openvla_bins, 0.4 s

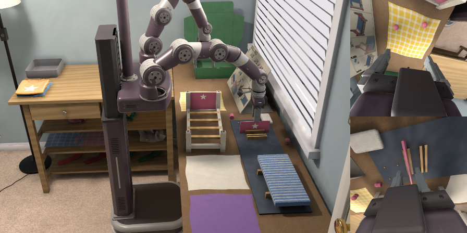R 411 2 1997, 2 86 50, 4 50 -86, 35. L 166 -292 2257, 2 87 50, -100 6 -7, 94. Base. Camera 1876, -2 -86 -50

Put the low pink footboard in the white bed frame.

129 148 139 128 128 127 84 128 128 128 128 128 128 255 128 128 128
